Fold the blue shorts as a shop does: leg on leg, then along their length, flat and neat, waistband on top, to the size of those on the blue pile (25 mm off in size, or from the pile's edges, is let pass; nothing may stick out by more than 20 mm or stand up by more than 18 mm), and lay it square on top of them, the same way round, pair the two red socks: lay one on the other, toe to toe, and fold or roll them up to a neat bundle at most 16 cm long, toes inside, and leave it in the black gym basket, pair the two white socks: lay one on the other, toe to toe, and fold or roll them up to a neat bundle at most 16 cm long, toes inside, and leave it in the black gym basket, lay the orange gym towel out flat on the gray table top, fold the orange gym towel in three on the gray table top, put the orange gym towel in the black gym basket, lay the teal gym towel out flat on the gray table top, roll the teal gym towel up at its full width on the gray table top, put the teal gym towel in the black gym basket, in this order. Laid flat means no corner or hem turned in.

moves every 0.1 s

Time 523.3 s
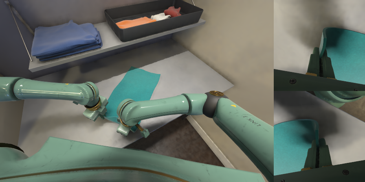C556 R485636277485599500458494410003e565580283 L452636292504600492542506591003e382559285 E509556

R499508496 L499508496501500500500
R500505498 L500505497
hold
R500500500 L500500500
hold
hold
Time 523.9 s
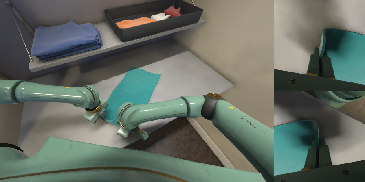C556 R484639276485599501458495409003e564581282 L452638291504600493542505591003e381561285 E509556

hold
hold
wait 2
R500499499500500499520 L500499499500500500520
R498498494499500500500 L498497495499500500500
R496495490497500501528 L495494490497500501540
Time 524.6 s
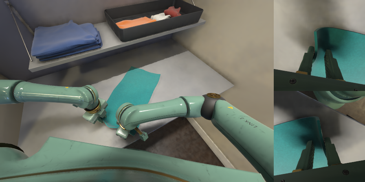C556 R484638274485599500458493410037e564581282 L451637290504600491542506591037e381560284 E509556

R495492488497500501500 L494491488496500502522
R495489489497500501506 L495489490497500502508
R497484494497500501500 L498484494497501501500
R499479499497500501505 L500480499497501501505
R501476501498500501500 L501477502498500501500
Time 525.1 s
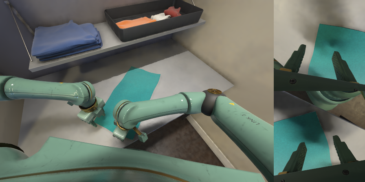C556 R482630271483598495458488410056e563578285 L449629287501599486542512590056e380556284 E509556

R502475502498500501500e503488507 L501476502
R502476504 L502476504499500501500
R503477506 L503477506
R504478509 L505478509
R505479510 L505479511
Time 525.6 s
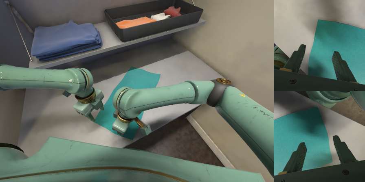C556 R484617275482598493458486410056e564569289 L451616290501599485542514590056e380550287 E509556

R506480512 L506481512
R506482513 L507482513
R506484513 L506484513
R506487512 L506487512
R505488511 L506489511
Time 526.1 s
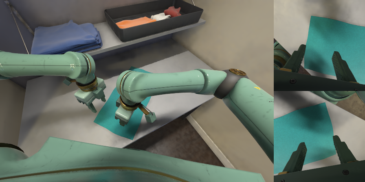C556 R487608282482598493458486410056e568561292 L454607297500599484542514590056e383545291 E509556

R505491509 L505491510
R503495505 L502494506
hold
hold
L500500499
hold
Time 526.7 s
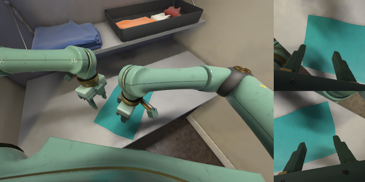C556 R488606284482598493458486410056e569559292 L455605299500599484542514590056e384544293 E509556

R500499500
hold
L501500500
R500500500
L500500499
hold
